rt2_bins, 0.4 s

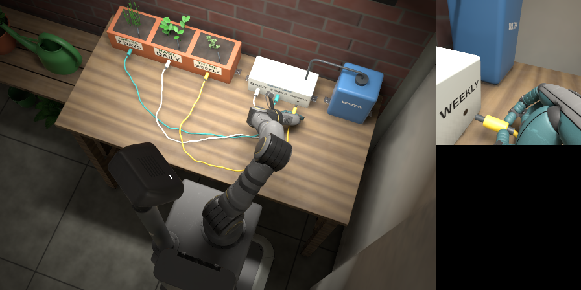R 551 -99 879, 62 -2 -79, -3 -100 0, 3, tips 15 27 90, 16 48 92, 5 38 52. Base. Camera -299 -132 2570, 35 14 -93, 34 -94 -1

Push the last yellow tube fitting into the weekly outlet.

0 133 127 128 129 129 133 255 128 126 129 128 130 129 128 128 128 128 128 128
